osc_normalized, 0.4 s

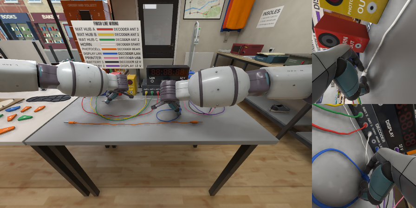R 797 -142 4, 8 -48 -87, 100 3 8, 11, tips 24 37 133, 26 81 135, 8 54 93. L 906 351 11, -8 67 -74, -97 -21 -8, 6, tips 24 -39 133, 26 -77 135, 9 -54 93. Base. Head 0 33. Camera 267 0 398, 84 0 -55, 0 -100 0

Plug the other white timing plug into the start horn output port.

[0.000, 0.006, -0.009, 0.000, 0.000, 0.000, 0.81, 0.001, -0.001, 0.002, 0.000, 0.000, 0.000, 0.000, 0.000, 0.000, -0.001, -0.002, -0.051, 0.000, 0.000, 0.000, 0.90, 0.000, 0.000, 0.000, 0.000, 0.000, 0.000, 0.000, 0.000, 0.000, 0.000, 0.000, 0.000, 0.000, 0.000]
